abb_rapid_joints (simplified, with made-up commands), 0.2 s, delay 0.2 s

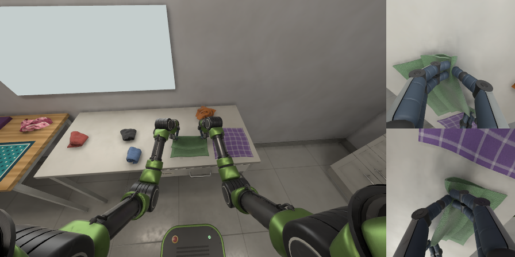R joints -9 24 83 13 -62 162, 689 -99 863, 11 5 -99, -90 -42 -12, 0, tips 0 -6 146, 12 7 147, -12 9 147. L joints -10 25 83 13 -62 163, 690 87 863, 10 -5 -99, 89 -43 11, 3, tips 0 11 146, 12 -9 146, -12 -10 147. Torso joints 597. Base. Head -3 49. Camera 113 -4 1600, 66 -3 -75, -5 -100 0
T_ROB_R: MoveAbsJ [-8.9,24.0,83.3,13.2,-62.2,162.5], v10, fine, tool0;
T_ROB_R: g_MoveTo 0.0;
T_ROB_R: Set_thumb [0.0,-5.9,146.3];
T_ROB_R: Set_index [11.5,6.6,146.9];
T_ROB_R: Set_middle [-11.5,8.8,147.1];
T_ROB_L: MoveAbsJ [-10.1,24.6,82.6,12.6,-62.1,163.0], v10, fine, tool0;
T_ROB_L: g_MoveTo 2.8;
T_ROB_L: Set_thumb [0.0,10.5,146.4];
T_ROB_L: Set_index [11.5,-8.9,146.3];
T_ROB_L: Set_middle [-11.5,-9.9,147.2];
Set_torso [596.9];
Set_base [0.0,0.0,0.0];
Set_head [-2.8,48.7];

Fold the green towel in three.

T_ROB_R: MoveAbsJ [-8.9,23.5,84.3,13.3,-62.0,162.4], v20, fine, tool0;
T_ROB_R: Set_thumb [0.0,7.6,139.7];
T_ROB_R: Set_index [11.5,-3.3,142.6];
T_ROB_R: Set_middle [-11.5,-1.4,142.7];
T_ROB_L: MoveAbsJ [-10.0,23.8,83.8,13.2,-61.6,162.8], v30, fine, tool0;
T_ROB_L: g_MoveTo 0.0;
T_ROB_L: Set_thumb [0.0,-4.0,139.6];
T_ROB_L: Set_index [11.5,0.1,142.6];
T_ROB_L: Set_middle [-11.5,1.7,142.6];
Set_base [-0.1,0.1,0.0];
Set_head [-2.9,48.8];
